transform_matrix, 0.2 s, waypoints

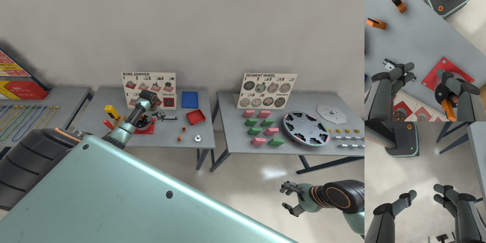R 319 -359 222, 0 0 -100, 100 0 0, 34, tips 0 -26 146, 12 25 147, -12 25 147. L 471 390 127, 3 -2 -100, -84 55 -4, 44, tips 0 31 145, 12 -30 147, -12 -30 147. Base. Camera 117 30 830, 50 24 -83, 43 -90 0
right matrix: -0.003 1.000 -0.003 0.319 1.000 0.003 0.002 -0.359 0.002 -0.003 -1.000 0.222; gripper: 0.034; thumb: 0.000 -0.026 0.146; index: 0.012 0.025 0.147; middle: -0.012 0.025 0.147
left matrix: -0.547 -0.837 0.030 0.471 -0.837 0.546 -0.024 0.390 0.004 -0.038 -0.999 0.127; gripper: 0.044; thumb: 0.000 0.031 0.145; index: 0.012 -0.030 0.147; middle: -0.012 -0.030 0.147
base: 0.000 0.000 0.000

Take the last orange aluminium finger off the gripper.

right matrix: -0.003 1.000 -0.003 0.319 1.000 0.003 0.001 -0.359 0.001 -0.003 -1.000 0.222; index: 0.012 0.025 0.146; middle: -0.012 0.025 0.146
left matrix: -0.694 -0.719 0.027 0.481 -0.720 0.694 -0.028 0.439 0.001 -0.039 -0.999 0.137; gripper: 0.043
